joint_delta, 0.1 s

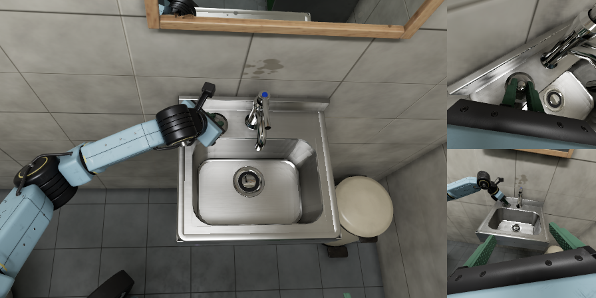R joints 29 48 -15 142 -117 65 -6, 407 -137 1090, 62 68 -39, 78 -54 32, 110. L joints 44 32 -33 90 -148 77 27, 617 272 900, 62 -2 -79, -3 -100 0, 19. Torso joints 261. Camera 277 41 1751, 33 18 -93, 68 -73 10

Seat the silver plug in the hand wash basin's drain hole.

L502502501507502507502481
